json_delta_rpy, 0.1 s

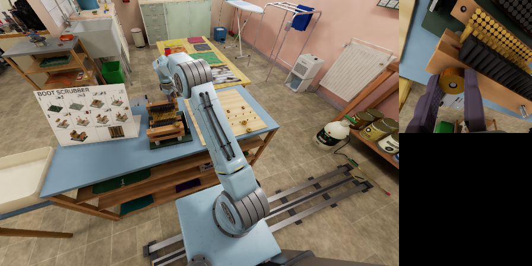R 690 110 148, 0 0 -100, -68 73 0, 27. Base. Head -19 52. Camera 11 160 664, 59 -20 -78, -32 -95 0

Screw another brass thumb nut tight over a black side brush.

{"arm": {"position": {"x": 2.2, "y": 0.9, "z": 0.0}, "rotation": {"roll": 0.0, "pitch": 0.0, "yaw": -12.4}, "grip": 0.00}}
